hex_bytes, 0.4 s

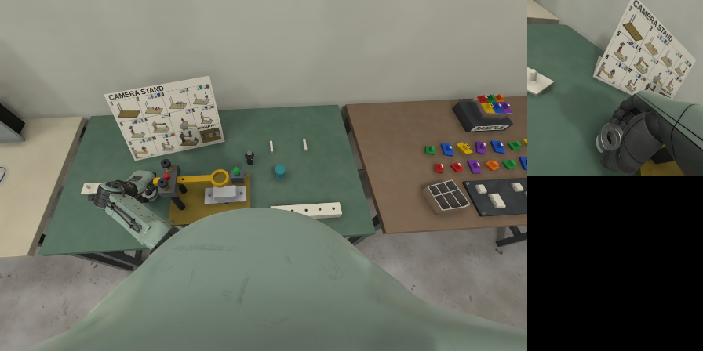R -474 904 428, 1 100 0, 11 0 99, 50, tips 20 20 149, 31 89 150, 8 89 150, -13 48 75. Base. Camera 942, 0 87 49, 100 0 0

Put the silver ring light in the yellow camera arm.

8008017E9800800800B1F80080080080080080080080080080080D7CB800800800
